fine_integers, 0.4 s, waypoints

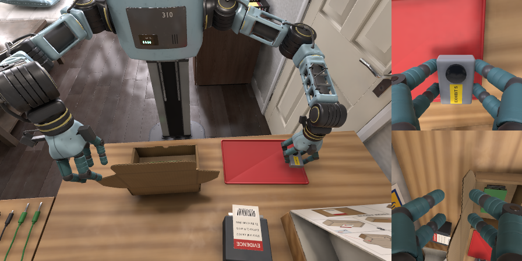R 605 -145 1046, 20 14 -97, -98 0 -20, 30, tips 19 -23 131, 19 23 132, -19 23 131, -19 -23 131. L 497 467 854, 0 0 -100, 15 99 0, 39, tips 18 27 130, 19 -29 131, -19 -28 131, -19 27 131. Base. Camera 836 86 1478, -61 4 -79, 6 100 0
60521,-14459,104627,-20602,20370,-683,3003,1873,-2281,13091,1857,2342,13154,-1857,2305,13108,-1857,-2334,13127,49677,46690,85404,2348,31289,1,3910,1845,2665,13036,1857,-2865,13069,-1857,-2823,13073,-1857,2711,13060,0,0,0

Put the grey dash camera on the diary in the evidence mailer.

60517,-14490,104617,-20598,20371,-674,2993,1873,-2279,13094,1857,2332,13156,-1857,2375,13096,-1857,-2361,13118,49284,31527,90170,1576,31361,43,2412,1845,1170,12656,1857,-391,12278,-1857,-423,12299,-1857,338,12297,6,-1,-2
